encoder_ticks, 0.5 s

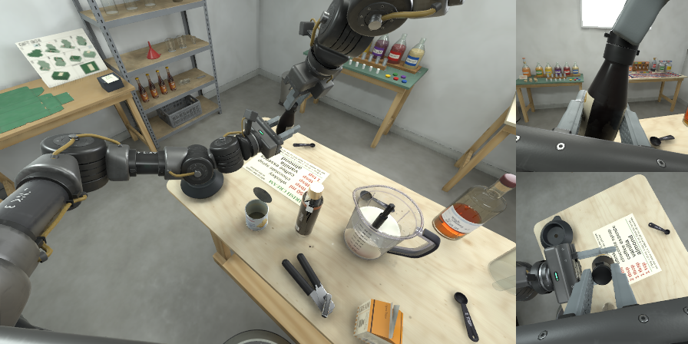R joints 127 11 -123 91 -42 16 -44, 632 -40 391, 36 30 -88, 66 -75 1, 25. L joints 72 25 -101 96 25 -19 -121, 658 -40 305, 66 -76 1, -74 -64 -21, 40. Torso joints 919. Base. Head 5 49. Camera 128 6 692, 66 6 -75, 9 -100 0
3488,2178,651,3083,1572,2232,1549,25,2867,2333,896,3135,2330,1832,667,40,919,0,0,2048,2104,2601

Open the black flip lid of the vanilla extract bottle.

3477,2259,673,3200,1634,2067,1567,18,2859,2336,896,3134,2340,1837,666,33,919,0,0,2048,2104,2601
